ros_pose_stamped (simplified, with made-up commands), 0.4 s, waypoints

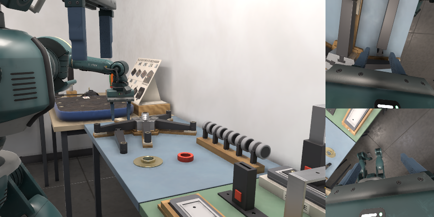R 358 -213 385, 0 0 -100, 0 -100 0, 110. L 193 503 101, -2 3 -100, -93 -38 0, 54. Base. Camera 538 -689 391, -13 97 -20, 99 14 1
right_pose: {position: {x: 0.3580, y: -0.2126, z: 0.3848}, orientation: {x: -1.000, y: 0.000, z: 0.000, w: 0.000}}
right_gripper: {position: 0.1100}
left_pose: {position: {x: 0.1925, y: 0.5035, z: 0.1014}, orientation: {x: -0.830, y: 0.557, z: 0.016, w: 0.009}}
left_gripper: {position: 0.0538}
base: {forward: 0.0000, left: 0.0000, turn_left: 0.000}

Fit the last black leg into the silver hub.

right_pose: {position: {x: 0.3583, y: -0.2126, z: 0.3846}, orientation: {x: -1.000, y: 0.000, z: 0.000, w: 0.000}}
left_pose: {position: {x: 0.1881, y: 0.4952, z: 0.0193}, orientation: {x: -0.831, y: 0.557, z: 0.007, w: -0.002}}
base: {forward: 0.0001, left: 0.0000, turn_left: 0.000}
